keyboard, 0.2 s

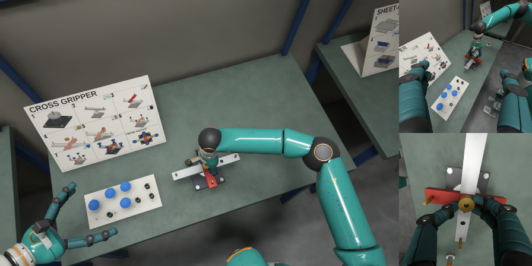R 36 1011 332, -1 100 1, -48 -1 88, 21, tips 0 -19 146, 12 21 147, -12 18 147. L -253 705 118, 58 48 66, 75 2 -66, 126, tips 0 75 145, 12 -74 147, -12 -74 147. Base. Camera 1108, 1 91 41, 100 -1 0

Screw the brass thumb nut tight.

R> a1 e25 x16 thumb 0 6 -2 index 0 -3 -1 middle 0 -3 -1
